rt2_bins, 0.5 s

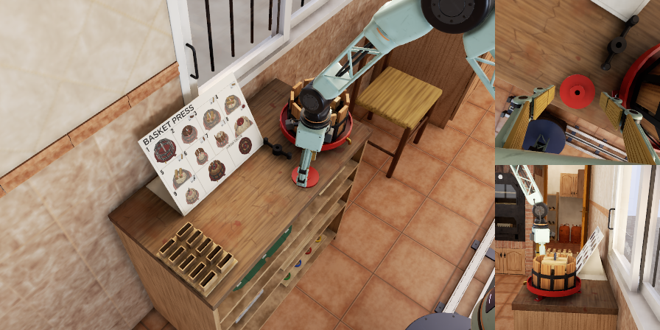R 804 6 911, 0 0 -100, 34 -94 0, 111. Camera 375 819 2051, 41 -47 -78, -77 -64 -1

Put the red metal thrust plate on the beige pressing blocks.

0 129 128 107 128 128 128 94
